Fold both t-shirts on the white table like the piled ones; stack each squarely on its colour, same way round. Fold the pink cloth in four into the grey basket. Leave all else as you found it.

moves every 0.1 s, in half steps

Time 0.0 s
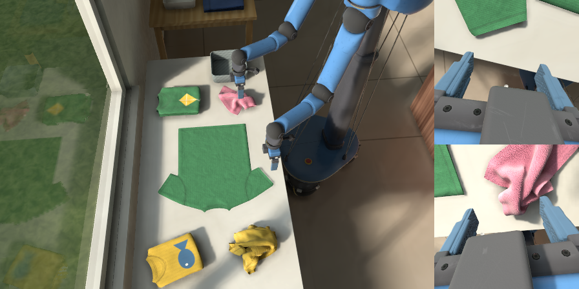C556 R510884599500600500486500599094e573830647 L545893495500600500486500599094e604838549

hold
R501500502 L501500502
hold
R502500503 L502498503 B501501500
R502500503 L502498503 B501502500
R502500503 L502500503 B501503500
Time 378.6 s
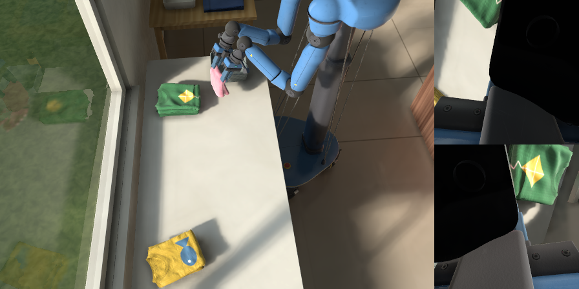C556 R478868626457587475420450466010e571853666 L490868602453587483577550540009e577851571

hold
hold
hold
hold
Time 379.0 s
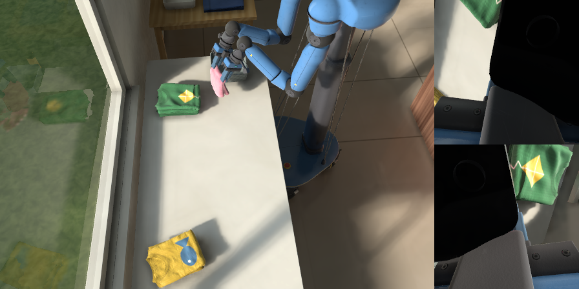C556 R478868626457587475420450466010e571853666 L490868602453587483577550540009e577851571

hold
hold
hold
hold
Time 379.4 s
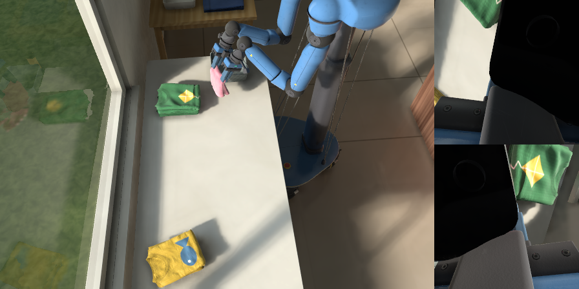C556 R478868626457587475420450466010e571853666 L490868602453587483577550540009e577851571

B498499493
B495496480
B492492463
B488489449
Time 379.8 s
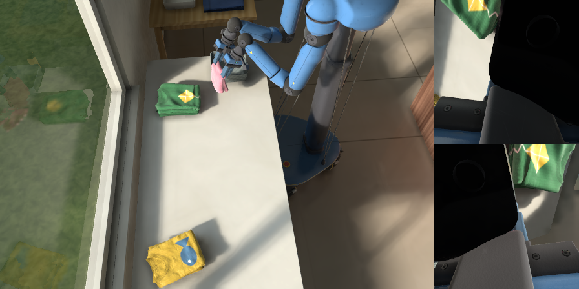C556 R481868638455587479418450472010e575853670 L491868613452587487580550534009e576851575

B485487440
B484486434
B484486434
B485487438
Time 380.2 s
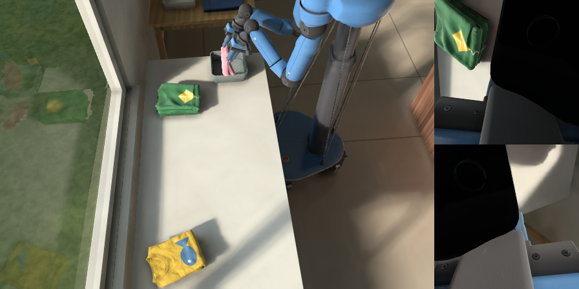C556 R495868670451586487414450489010e592853681 L499868643450586496585550517009e574851587

B487489447
B491492458
B494495474
B498499490
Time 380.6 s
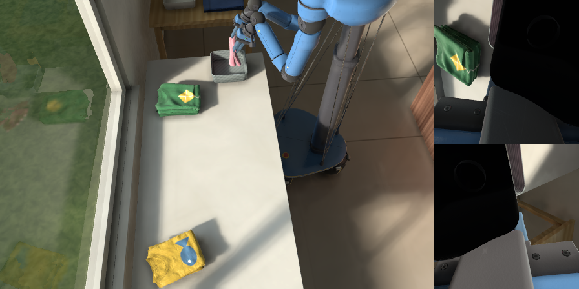C556 R505868685450586493413450499010e605853686 L506868658450586501586550507009e574851596

hold
hold
hold
hold
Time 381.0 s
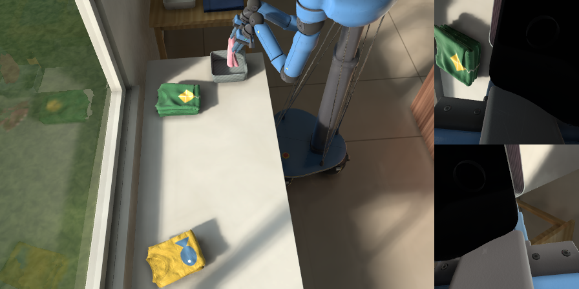C556 R503868683451587493413450498010e605853686 L505868657450587502586550508009e574851596

hold
R503498501500500500500 L503498501500500500500
R500500500 L500500500
hold
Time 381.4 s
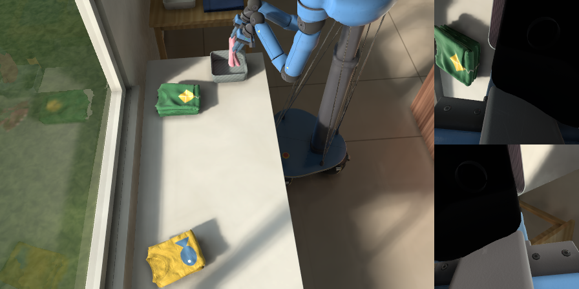C556 R504868684451587493413450498010e605853686 L506868658450587502586550508009e574851596

hold
hold
hold
hold
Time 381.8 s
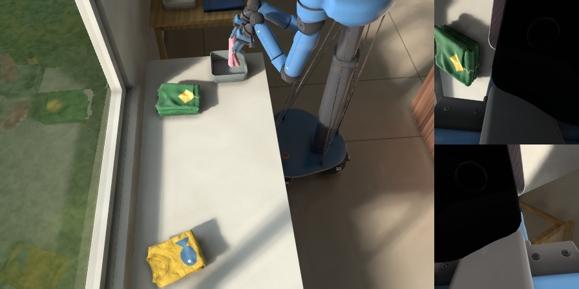C556 R504868684451587493413450498010e605853686 L505868658450587502586550508009e574851596

hold
hold
hold
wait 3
R503510501 L504510500
